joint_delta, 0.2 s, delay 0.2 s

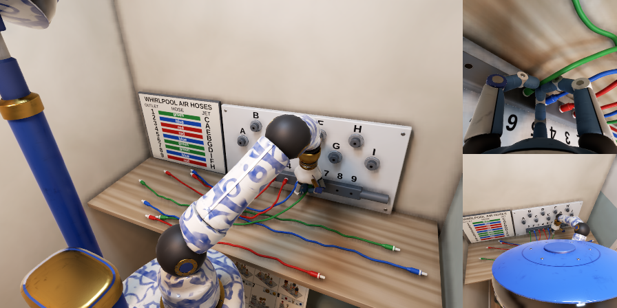R joints 43 47 42 92 -35 41 -89, 614 -114 949, 25 6 -97, -17 98 1, 3, tips 0 -10 131, 3 9 130, -7 5 132. Torso joints 581. Base. Camera -285 -366 1655, 73 46 -50, 50 -87 -7

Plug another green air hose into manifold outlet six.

R505506512495489506506497t500505495i495492492m509493490 B501500500
